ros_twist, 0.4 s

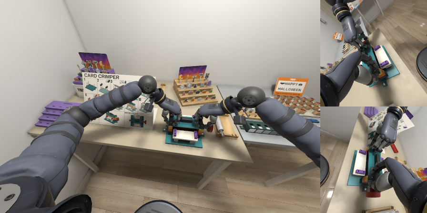R 493 -97 111, -1 -1 -100, 26 96 -1, 17, tips 16 30 124, 24 63 125, 6 62 124, -9 40 61, -21 39 55. L 476 53 112, 0 1 -100, -17 99 1, 17, tips 15 -31 124, 24 -63 125, 6 -63 125, -10 -40 61, -21 -40 55. Base. Camera 131 20 522, 72 18 -67, 25 -97 0

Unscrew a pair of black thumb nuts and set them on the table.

right_twist: {linear: {x: -0.001, y: 0.000, z: 0.002}, angular: {x: 0.02, y: 0.01, z: 2.08}}
right_gripper: {position: 0.002}
right_thumb: {thumb_x: -0.003, thumb_y: -0.024, thumb_z: 0.010}
right_index: {index_x: 0.002, index_y: 0.012, index_z: 0.006}
right_middle: {middle_x: 0.001, middle_y: 0.009, middle_z: 0.005}
right_ring: {ring_x: 0.000, ring_y: 0.000, ring_z: -0.005}
right_little: {little_x: -0.001, little_y: 0.003, little_z: -0.004}
left_twist: {linear: {x: 0.000, y: 0.000, z: -0.001}, angular: {x: 0.01, y: 0.02, z: 2.06}}
left_gripper: {position: 0.003}
left_thumb: {thumb_x: -0.004, thumb_y: 0.036, thumb_z: 0.016}
left_index: {index_x: 0.004, index_y: -0.018, index_z: 0.006}
left_middle: {middle_x: -0.001, middle_y: -0.019, middle_z: 0.008}
left_ring: {ring_x: 0.000, ring_y: -0.003, ring_z: -0.004}
left_little: {little_x: -0.002, little_y: 0.000, little_z: -0.007}
cmd_vel: {linear: {x: 0.000, y: 0.000}, angular: {z: 0.000}}
